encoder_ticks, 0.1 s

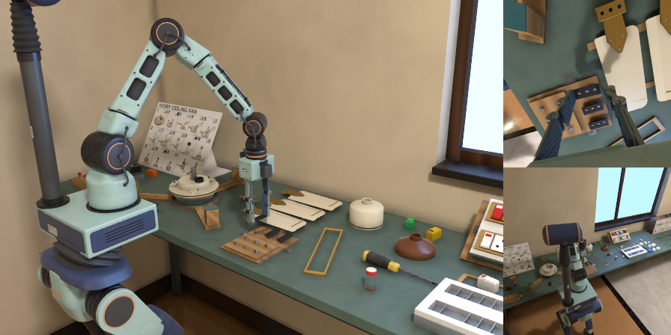R joints -2 33 -37 118 32 39 -143, 401 -208 69, 1 0 -100, 100 -7 1, 51. Torso joints 320. Base. Camera -651 -1167 689, 69 65 -31, 67 -74 -3
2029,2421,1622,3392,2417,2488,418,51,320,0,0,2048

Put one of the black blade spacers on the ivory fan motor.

1922,2414,1567,3397,2438,2509,579,48,320,0,0,2048
